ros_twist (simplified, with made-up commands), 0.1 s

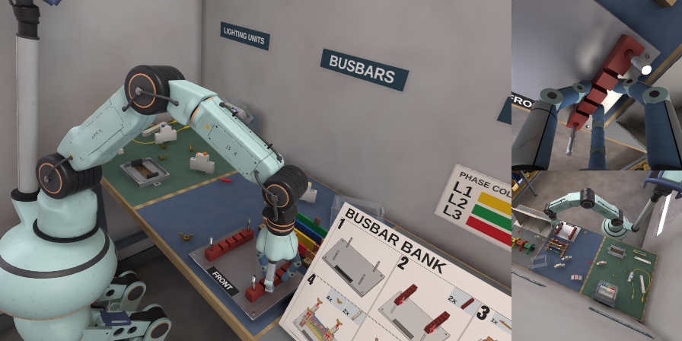R 230 -523 39, 2 -1 -100, 4 -100 1, 32, tips 0 -16 149, 22 17 147, -23 16 147. Base. Camera -229 -891 654, 61 62 -50, 74 -66 9

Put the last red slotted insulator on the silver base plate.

twist: {linear: {x: 0.000, y: -0.006, z: -0.001}, angular: {x: 0.00, y: 0.00, z: 0.00}}
gripper: {position: 0.030}
thumb: {thumb_x: 0.000, thumb_y: -0.057, thumb_z: 0.020}
index: {index_x: 0.020, index_y: 0.030, index_z: 0.005}
middle: {middle_x: -0.020, middle_y: 0.030, middle_z: 0.005}
cmd_vel: {linear: {x: 0.000, y: 0.000}, angular: {z: 0.00}}
